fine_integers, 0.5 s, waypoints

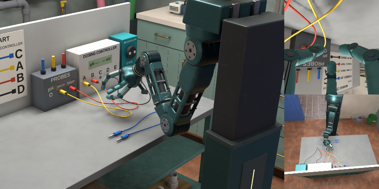R 538 49 105, 50 62 -61, -52 77 36, 31, tips 0 -24 153, 21 12 153, -21 12 153. Base. Camera -918 1075 849, 71 -59 -39, -62 -78 4
53814,4898,10524,-4943,22788,7214,3104,0,-2382,15268,2075,1198,15258,-2051,1184,15285,0,0,0

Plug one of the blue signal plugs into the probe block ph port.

43781,6938,7011,-11989,22354,9143,3108,0,-2382,15273,2128,1184,15247,-2081,1223,15295,11,0,2
